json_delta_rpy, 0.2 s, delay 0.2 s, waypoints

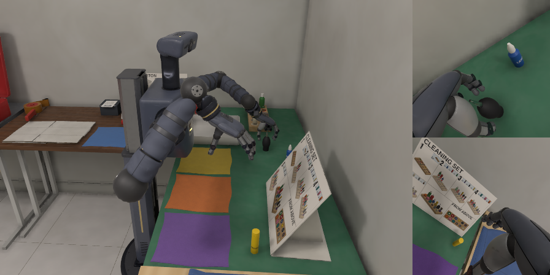R 299 -419 356, 0 0 -100, 100 0 0, 96, tips 15 -12 123, 21 106 124, 4 106 125, -13 107 122, -28 104 102. L 482 253 74, 0 0 -100, -98 -20 0, 61, tips 15 -9 125, 23 -85 126, 6 -84 125, -10 -41 66, -21 -39 59. Base. Camera 299 -1293 842, -7 89 -45, 100 8 -1

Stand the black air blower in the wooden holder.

{"right": {"position": {"x": 0.0, "y": -0.1, "z": -0.1}}, "left": {"position": {"x": 0.2, "y": 0.0, "z": -21.2}, "grip": 0.62, "thumb": {"thumb_x": 0.1, "thumb_y": -0.8, "thumb_z": 0.0}, "index": {"index_x": 0.0, "index_y": -0.2, "index_z": 0.0}, "middle": {"middle_x": 0.0, "middle_y": -0.2, "middle_z": 0.0}, "ring": {"ring_x": 0.0, "ring_y": 0.1, "ring_z": -0.7}, "little": {"little_x": 0.2, "little_y": 0.0, "little_z": 0.1}}}
